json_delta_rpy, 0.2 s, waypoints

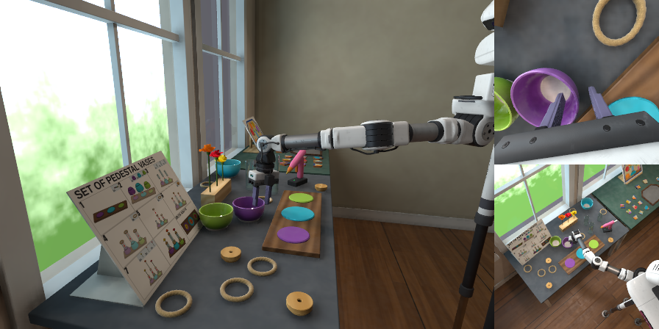R 889 261 835, 6 9 -99, -48 -87 -11, 45. Base. Camera 460 1201 1255, 45 -86 -26, -89 -46 0

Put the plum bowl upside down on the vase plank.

{"arm": {"position": {"x": -0.4, "y": 0.2, "z": -3.9}}, "base": {"forward": 0.3, "left": -0.1, "turn_left": 0.0}}
